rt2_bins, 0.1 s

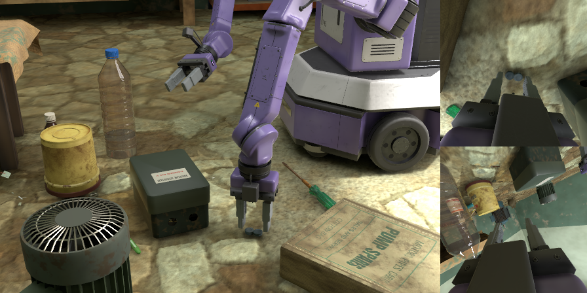R 572 84 224, 61 72 -34, -71 68 18, 50. L 433 479 27, -1 0 -100, 91 -41 -1, 45. Camera 619 1444 661, -11 -90 -42, -99 12 -1

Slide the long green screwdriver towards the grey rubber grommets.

0 128 128 128 128 128 128 119 118 123 134 128 128 136 132
